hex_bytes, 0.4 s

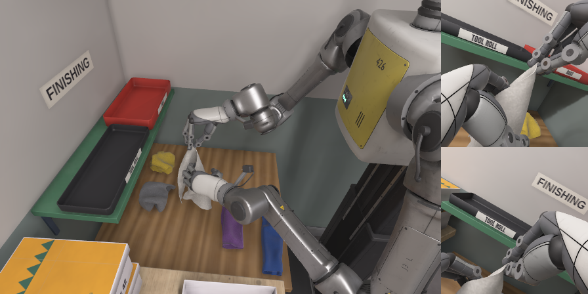R -68 514 584, -39 91 -16, -92 -39 2, 0, tips 17 43 135, 25 54 136, 7 52 136, -11 52 131. L -30 598 563, -8 47 88, 99 14 1, 49, tips 13 -18 134, 25 -84 135, 7 -83 135, -11 -84 131. Base. Camera 885, 3 66 75, 100 -4 0

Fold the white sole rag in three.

800800800800800800FEE800800800800800800800800800800800800800800800800800800878800800800800800800800800800800800800800800800
